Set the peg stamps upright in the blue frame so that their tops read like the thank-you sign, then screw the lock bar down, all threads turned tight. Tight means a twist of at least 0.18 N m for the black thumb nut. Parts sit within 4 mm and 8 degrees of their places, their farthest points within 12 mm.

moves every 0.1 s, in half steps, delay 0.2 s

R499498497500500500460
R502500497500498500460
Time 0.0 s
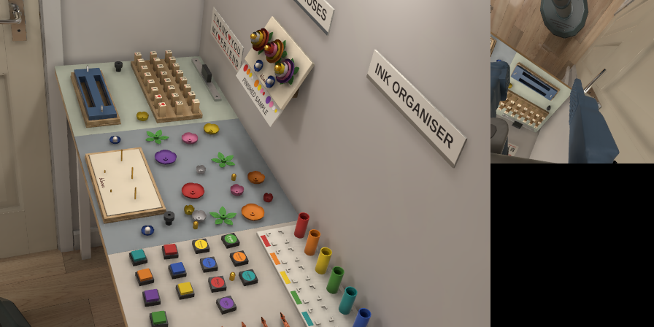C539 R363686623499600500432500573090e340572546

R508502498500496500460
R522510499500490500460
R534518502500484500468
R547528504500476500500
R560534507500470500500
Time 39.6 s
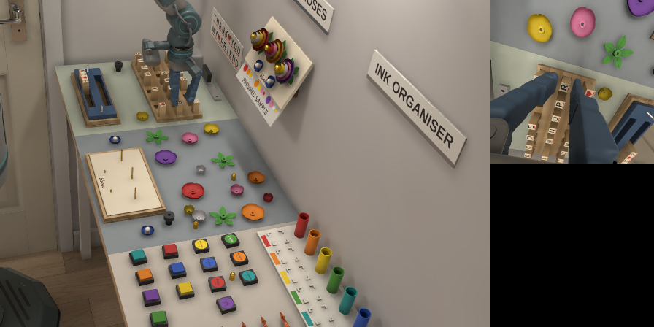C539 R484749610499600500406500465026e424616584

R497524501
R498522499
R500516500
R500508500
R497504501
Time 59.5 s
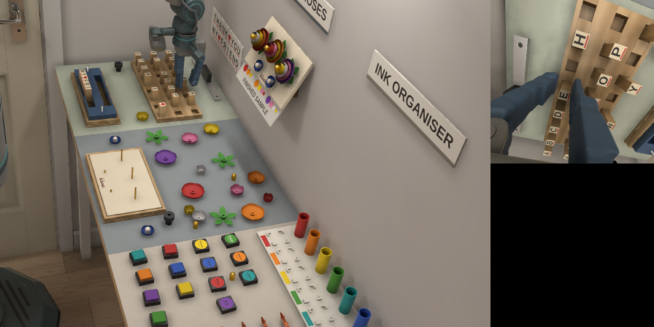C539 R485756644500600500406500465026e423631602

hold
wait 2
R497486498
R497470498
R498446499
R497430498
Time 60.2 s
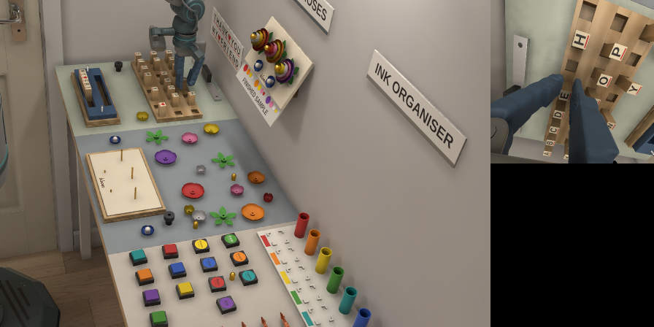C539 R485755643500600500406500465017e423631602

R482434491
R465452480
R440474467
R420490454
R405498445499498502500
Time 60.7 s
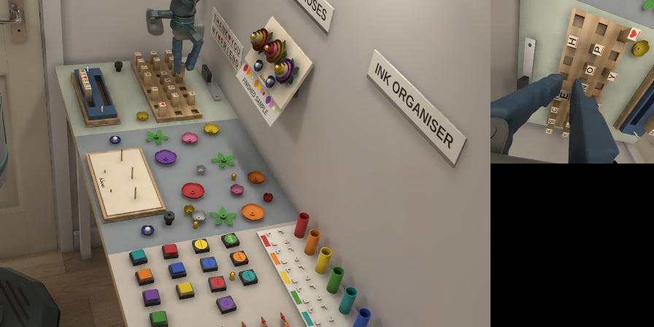C539 R482741642500600501406500465018e419620599

R400500441
R397500442
R397498442
R398498440
R398500440498500503500
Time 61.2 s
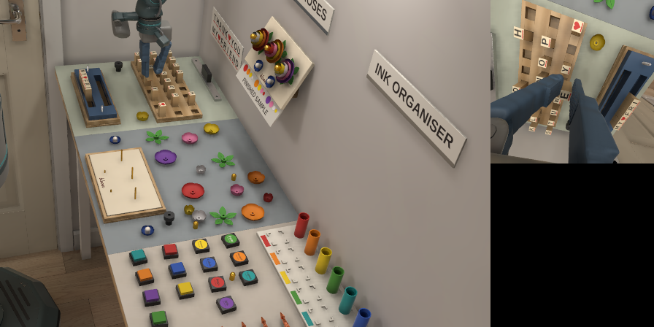C539 R458741628500600501407500464017e408603593

R398500440
R400500444
R414504453501500503500
R431512463
R457522482
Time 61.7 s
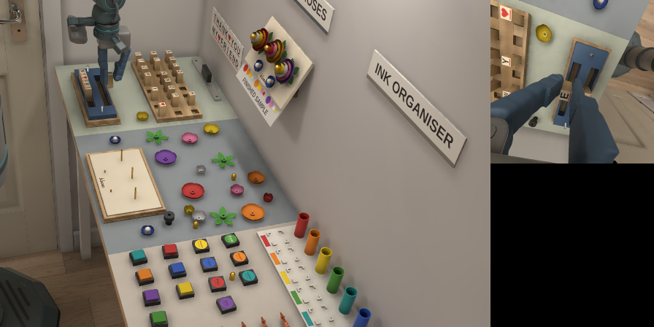C539 R432741614500600500407499464017e398592588

R476530497
R491526504
R496514502
hold
R498500499
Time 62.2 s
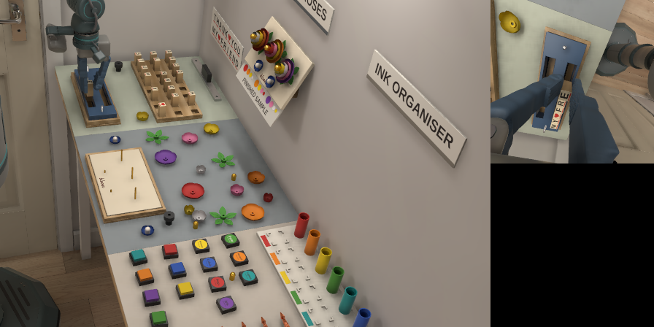C539 R422747610498600500407498464017e398594591

hold
hold
hold
hold
R498504499
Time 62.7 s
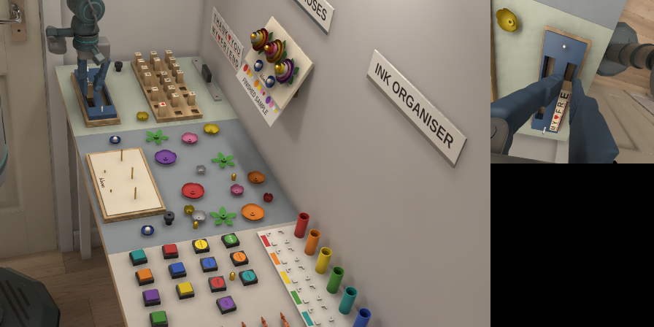C539 R422748610498600500407498464017e399594591

R498510499
R497518501
R496522502
R497522505
R497518505
R497512501
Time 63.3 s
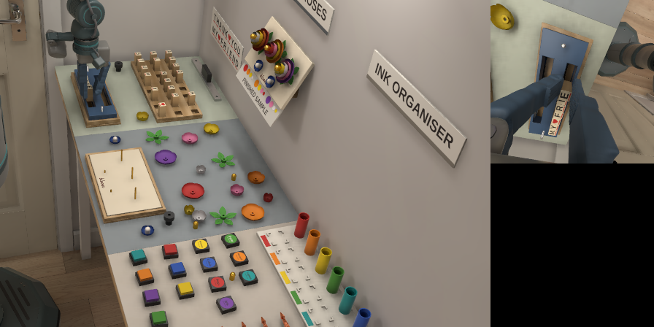C539 R421752610498600500407498464017e401597593

R498504499500500500510
R498500499500500500509
hold
hold
R497498498
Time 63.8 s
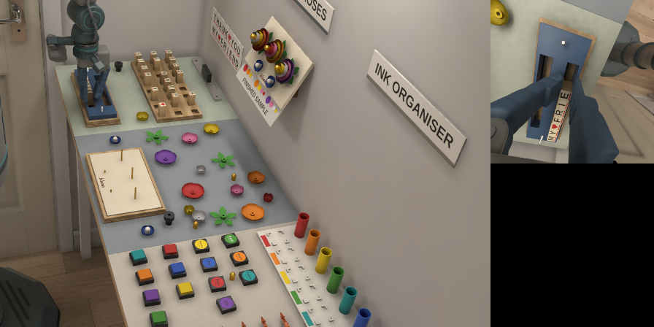C539 R421755611498600500407498464017e402600595

hold
hold
hold
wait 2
R498486499
R498474499
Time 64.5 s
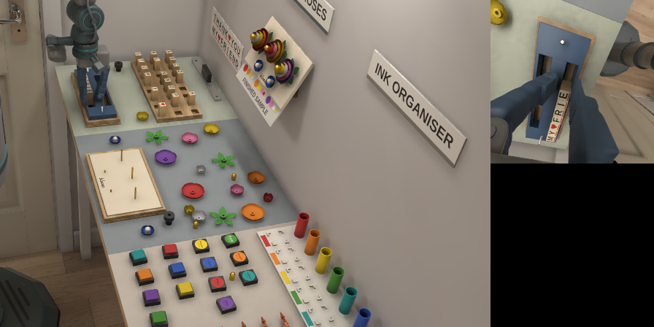C539 R421755611498600500407498464026e402600595

R503458499
R511452505
R533464516
R555482530
R578494542
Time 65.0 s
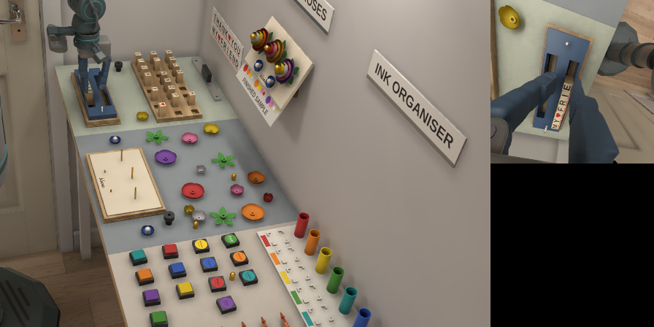C539 R423747612498600500407498464026e398594592

R591498550499500497500
R597498552
R599498553
R601496554
R599498553
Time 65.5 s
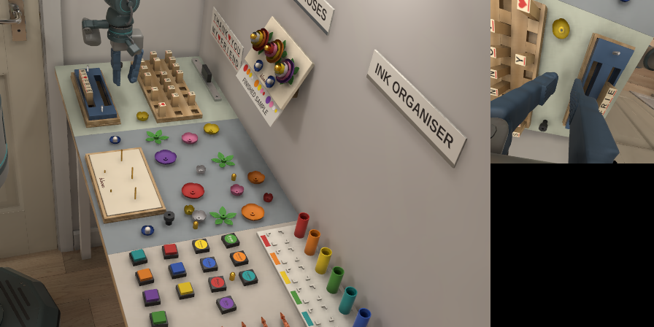C539 R445746624499600499407498464026e404600594

R593498552502502497500
R584500546
R563506535
R541512521
R518512509
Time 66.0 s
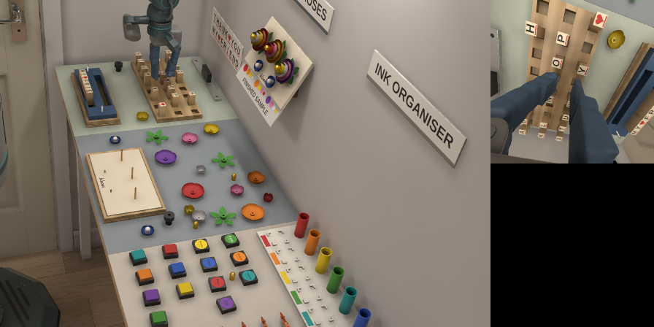C539 R469746637499600500406499465026e414613598

R505506503
R498504499
hold
hold
hold
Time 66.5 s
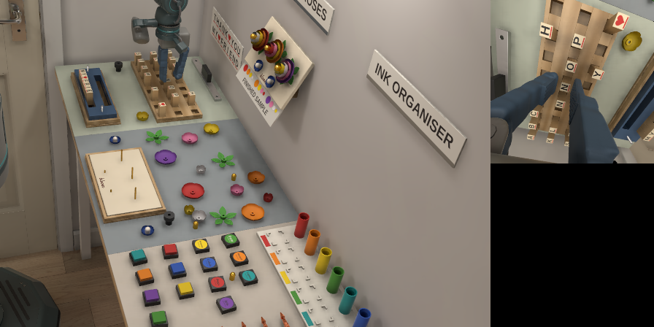C539 R473749639500600500406500465026e417618600

R497502498
R497508498500498500500
R498518499
R500526500
R500526500
R500520500
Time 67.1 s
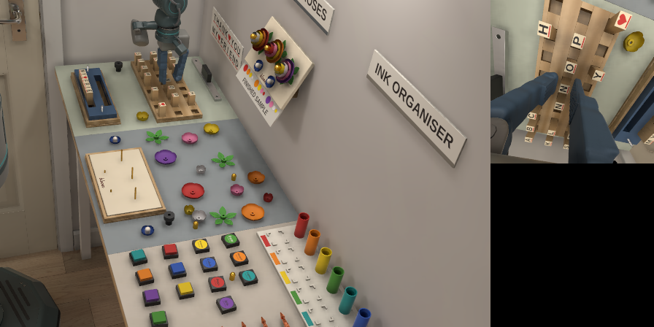C539 R473751639500600500407500464026e418620600

R500510500
hold
hold
R498498499500500500474
hold
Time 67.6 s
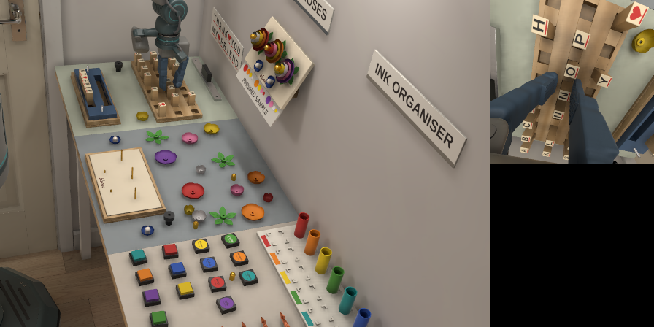C539 R473756639500600500407500464026e419623601

hold
hold
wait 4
R498486499
R498470499
R498444499
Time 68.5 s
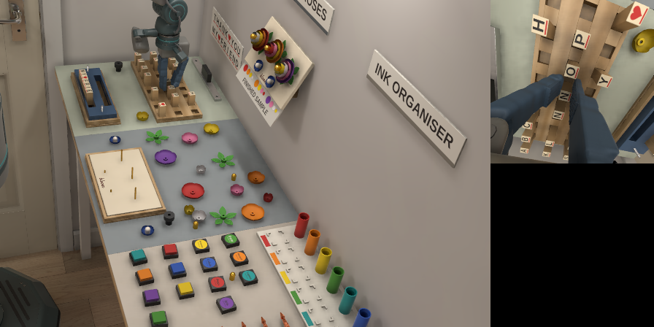C539 R473756639500600500407500464017e419623601

R495430497
R484434488
R467452477
R446472461
R425490446
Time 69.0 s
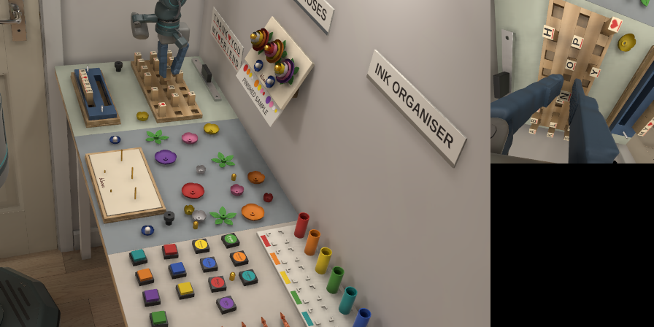C539 R472744638500600500407500464017e415614598

R411498435
R404500430499500502500
R402500431
R402500431
R403500432
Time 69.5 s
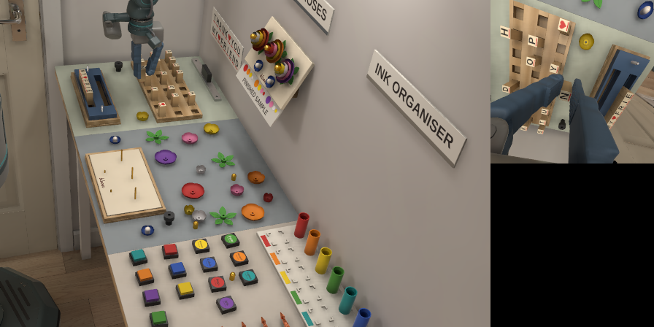C539 R453741624500600500407500464017e406600592

R407500434500500504500
R418504443
R435512457
R457524478
R477530495
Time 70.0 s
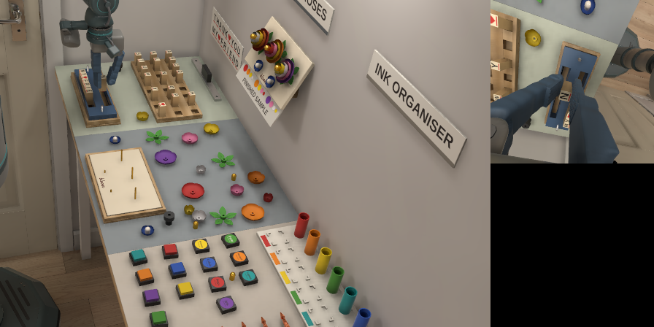C539 R429742608499600500407499464017e398591586

R489526502
R496512502
R498504499
hold
hold
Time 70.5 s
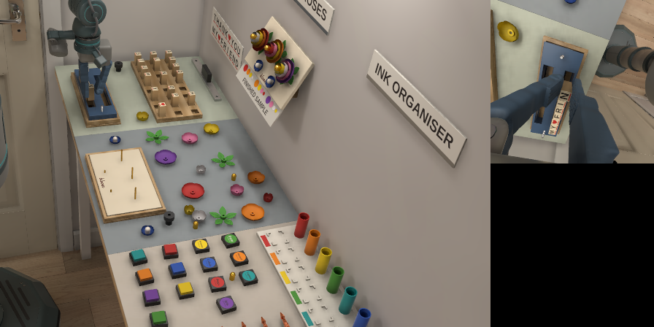C539 R423748606498600500407498464017e400594588

R498498499
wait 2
R498504499
R497512501
R496518502
R497522505
R497522505
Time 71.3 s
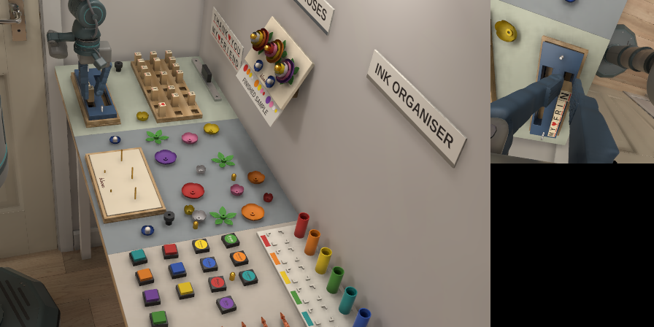C539 R423750606498600500407498464017e401595589

R495520504
R497512501
R498504499500498500510
R498500499500498500509
R496498500500500500500
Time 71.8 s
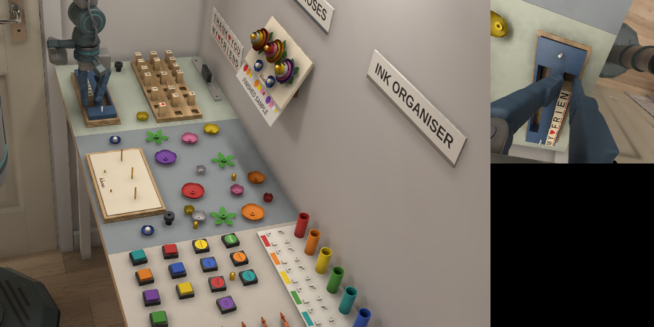C539 R423755607498600500407498464017e404599593

R498498499
hold
hold
R498498499
hold
